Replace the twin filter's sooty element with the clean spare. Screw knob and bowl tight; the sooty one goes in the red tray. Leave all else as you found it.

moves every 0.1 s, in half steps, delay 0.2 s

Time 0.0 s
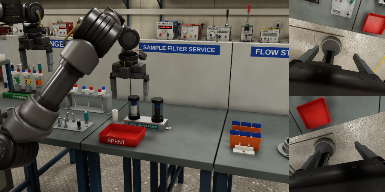C518 R486587512500600500593500464110e470521451 L396566544500600500593500464110e331511505

hold
R500496500 L500496500
R500486500e500486500 L500486500e500486500
R500472500e500472500 L500472500e500472500
R497458500e500460500 L498460499e500460500
R498450499e496454502 L498450499e501458498
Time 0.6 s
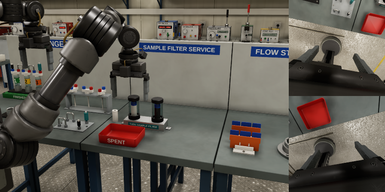C518 R486585512500600500593500464110e470520451 L397564544500600500593500464110e331510505

R500446500e493452502 L498446499e500456497
R500452500e496454502 L499452502e501456498
R500456500e500456500 L499456502e500456500
R500458500e501458498 L500458500e500456500
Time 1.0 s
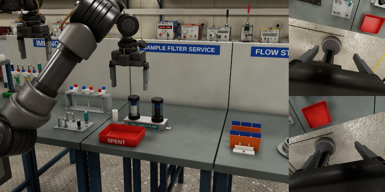C518 R486575512500600500593500464110e469511451 L396554544500600500593500464110e331502504

R500456500e500458500 L500456500e500456500
R498456499e500456500 L500456500e500456500
R498456499e500456500 L500458500e500456500
R500456500e500456500 L500456500e500456500
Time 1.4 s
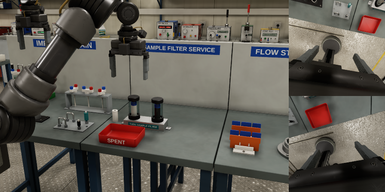C518 R486566512500600500593500464110e469502452 L396545544500600500593500464110e331493504

R500458500e503458500 L500458500e500456500
R500458500e503458500 L500458500e500456500
R500458500e500458500 L498458499e500456500
R499460502e501458498 L498458499e499456502
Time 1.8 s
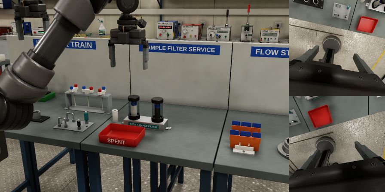C518 R486557512500600500593500464110e469493452 L397536544500600500593500464110e331484504

R497468500e508462496 L499468502e497456503
R498482499e508476496 L499482502e499472504
L500494500
hold
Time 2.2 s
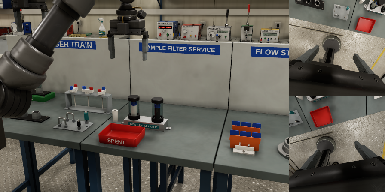C518 R486549512500600500593500464110e470484451 L396528544500600500593500464110e331475505

hold
hold
hold
hold
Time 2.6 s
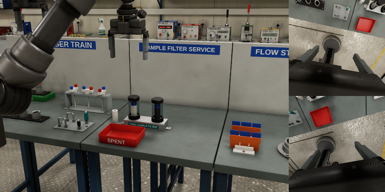C518 R486549512500600500593500464110e470483451 L397528544500600500593500464110e331473505

B502500494
B507500485
R502500501 B512500473
R504502501 B516499462
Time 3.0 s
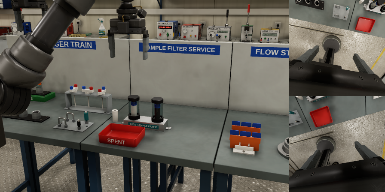C518 R487549511500600500593500463110e470483451 L397528544500600500593500463110e331473505

B520499452
L504500498 B524499444
R502500497 B527498438
B530498429
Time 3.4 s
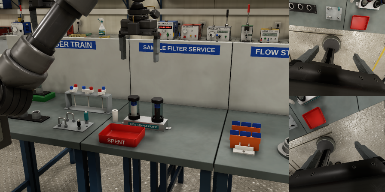C518 R498549500500600500588500452110e473483443 L413528543500600500588500452110e341473512

B532498425
L503500499 B534498423
B535497420
B535497419
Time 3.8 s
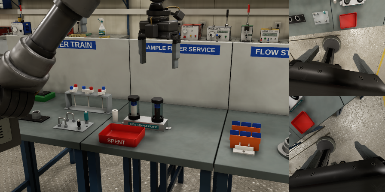C518 R512549478500600500576500434110e476483428 L438528538500600500576500435110e361473522

B534497421
B532498427
B530498431
B528498435
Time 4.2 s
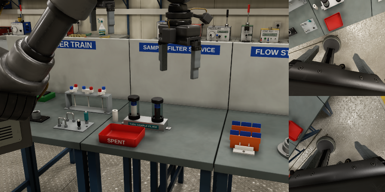C518 R522549453500600500560500420110e476483410 L463528528500600500560500420110e386473529

B524498442
B521499452
R498498500 B517499462
L496498502 B512499471
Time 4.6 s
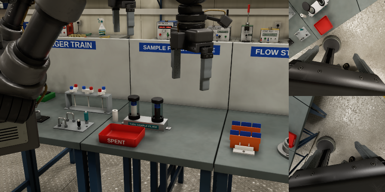C518 R527549427500600500542500409110e473483396 L484528512500600500542500409110e408473530

R498498504 B507499481
hold
R497498505 L496498503
hold
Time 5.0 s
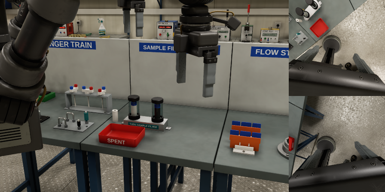C518 R527549418500600500535500406110e470483390 L491528506500600500535500406110e417473529

L498500502
hold
hold
hold
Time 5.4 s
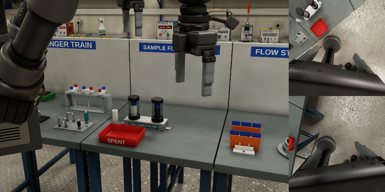C518 R527549419500600500535500406110e470483390 L490528507500600500535500406110e418473529

hold
hold
hold
hold
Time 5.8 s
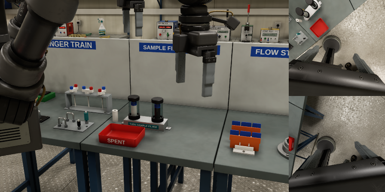C518 R527549418500600500535500406110e470483390 L490528506500600500535500406110e418473529

E509501
E531505
E563510
E597516
E625520
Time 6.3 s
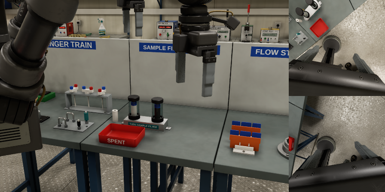C518 R527549418500600500535500406110e470483390 L490528506500600500535500406110e418473529

E642523
E644523
E633522
E611518
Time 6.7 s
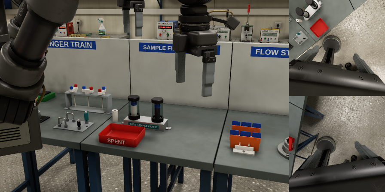C518 R527549418500600500535500406110e470483390 L490528506500600500535500406110e418473529

E577513
hold
hold
hold
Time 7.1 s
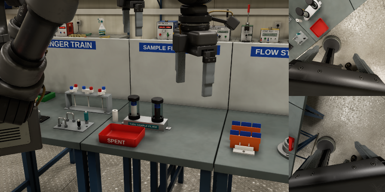C518 R527549418500600500535500406110e470483390 L490528506500600500535500406110e418473529

hold
hold
hold
hold
L503516510500498500464
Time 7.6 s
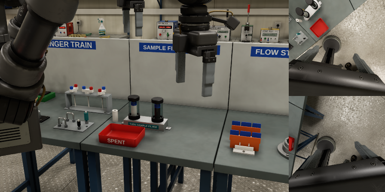C518 R527549418500600500535500406110e470483390 L490528506500600500535500406110e418473529

L506534525500496500500
L513550548500494500500
L518560566500490500500
L524572579500486500500
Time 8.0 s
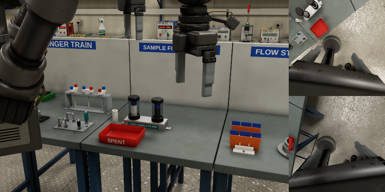C518 R527549418500600500535500406110e470483390 L491531508500600500536500407099e418473531

L525580585500484500500
L526586590500482500500
L526590590500478500500
L526594590502476499500
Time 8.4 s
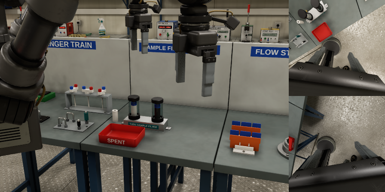C518 R527549418500600500535500406110e470483390 L496548526500600500546500411074e423475541

L525594591502476499500
L525596591500476500500
L526594590500476500500
L526596590502476499500
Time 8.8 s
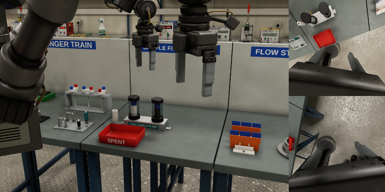C518 R527549418500600500535500406110e470483390 L501567544500600500560500420074e431481552

L526592590502478499500
L525588588500480500500
L525582588500482500500
L523576582502482499500
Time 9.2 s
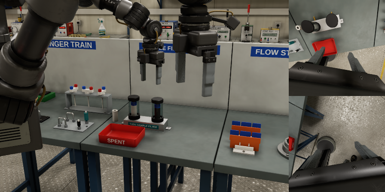C518 R527549418500600500535500406110e470483390 L507586563499600500572500431074e441493566

L522568573502484499500
L516554553
L509538533
L503520515
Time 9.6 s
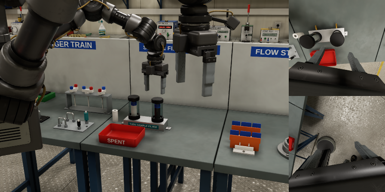C518 R527549419500600500535500406110e470483390 L511602579499600500580500440074e448507578

L502508506
hold
L500500500
hold
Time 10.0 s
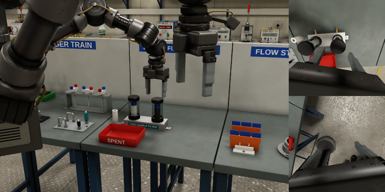C518 R527549418500600500535500406110e470483390 L512606582499600500580500440074e450513580

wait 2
L505512506500500500493
L511524512500498500500
L510540510
L506546505499496498500
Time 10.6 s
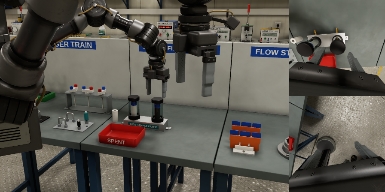C518 R527549418500600500535500406110e470483390 L513607583500600500580500440067e450513580

L500550503
L498544501
L499528498500498500500
L499514498502498499474
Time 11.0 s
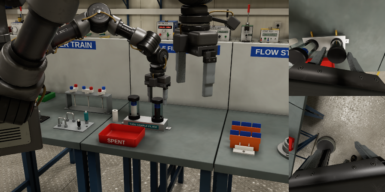C518 R527549419500600500535500406110e470483390 L514617584500600499581500442067e453520582

hold
L500500500500500500500
hold
hold
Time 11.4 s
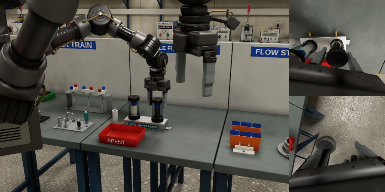C518 R527549418500600500535500406110e470483390 L514620584500600500582500442057e454522583

hold
L500500500500494500500
L500500500500462500500
L500500500500422500500e501526519
L500500500500392500500e502546530
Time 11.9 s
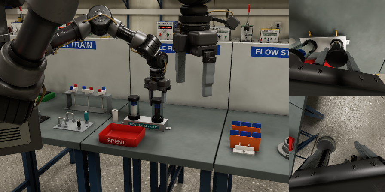C518 R527549418500600500535500406110e470483390 L514620584500600500583500445053e454522583

L500500500500378500500
L500500500498372501500
L500500500498372501500
L500500500500372500500
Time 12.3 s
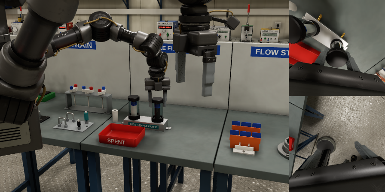C518 R527549419500600500535500406110e470483390 L514620584500600501599500517053e454529587

L500500500500372500500
L500500500499372498500e500514507
L500500500499372498500e499506506
L500500500499374498500e500500503
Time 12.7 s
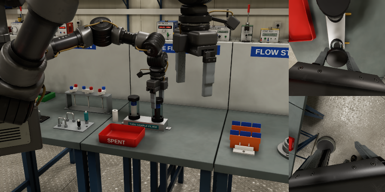C518 R527549419500600500535500406110e470483390 L514619584500600500548500588053e454535589

L500500500500374500500e498498501
L500500500500374500500e498500501
L500500500500374500500e498500501
L500500500500374500500e498500501
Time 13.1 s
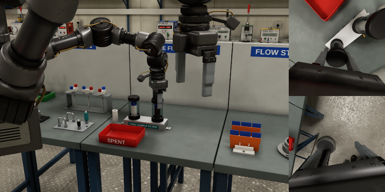C518 R527549418500600500535500406110e470483390 L514619584500600500462500593053e454535590

L500500500500374500500e498498501
L500500500500372500500e498498501
L500500500500372500500e498504504
L500500500500374500500e498504504
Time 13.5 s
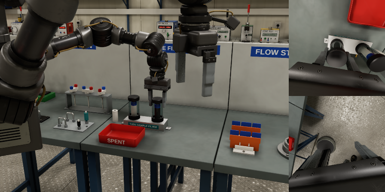C518 R527549418500600500535500406110e470483390 L514619584500600500404500528053e454535590

L500500500500372500500e500498500
L500500500500374500500e500494497
L500500500500372500500
L498500501500372500500e501504502
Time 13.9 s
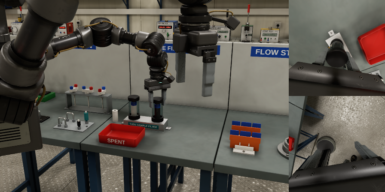C518 R527549418500600500535500406110e470483390 L514619584500600500418500443053e454535590

L498500501500374500500e500496500
L498500501500372500500e502494496
L500500500500372500500e502504499
L500500500500372500500
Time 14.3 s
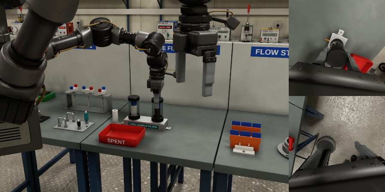C518 R527549418500600500535500406110e471483390 L514619584500600500493500400053e454535590

L500500500500378500500e503510500
L500500500500400500500
L500500500500426500500e504518502
L500502500500460500500
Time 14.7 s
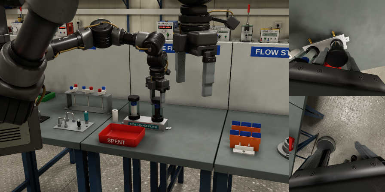C518 R527549419500600500535500406110e470483390 L514619584500600500571500430053e454537590

hold
hold
hold
hold
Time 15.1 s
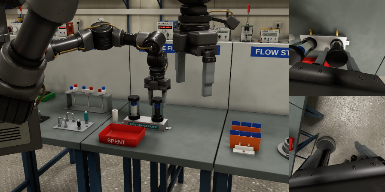C518 R527549419500600500535500406110e471483390 L514619584500600500586500450053e455539591

L500502500500500500510
hold
hold
hold
L500498500500522500500
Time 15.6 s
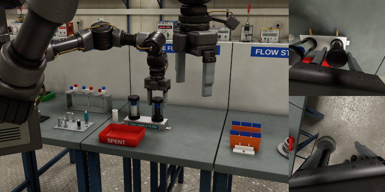C518 R527549418500600500535500406110e471483390 L514619584500600500587500450063e455539591

L498498501500558500500e499482496
L498498501500592500500
L499498498500614500500
L499500498500622500500
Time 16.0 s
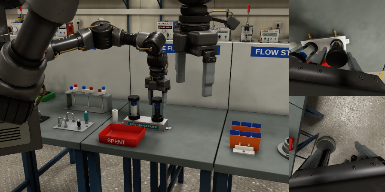C518 R527549419500600500535500406110e470483390 L514619584500600500571500429063e455538590

L500500500500626500500
L500500500500628500500
L500498500500628500500
L498500501500626500500e499488496
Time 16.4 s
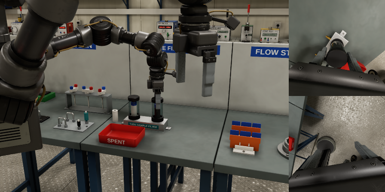C518 R527549418500600500535500406110e470483390 L514619584500600500492500400063e454534589

L500500500500626500500e499496498
L500500500500626500500e500500500
L500500500500626500500e500500500
L500500500500628500500e500500500
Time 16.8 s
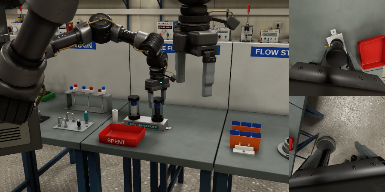C518 R527549418500600500535500406110e470483390 L514619584500600500417500444063e454531588

L500500500500628500500e500502500
L500500500500626500500e498502501
L500500500500628500500e498502501
L498500501500628500500e498498501
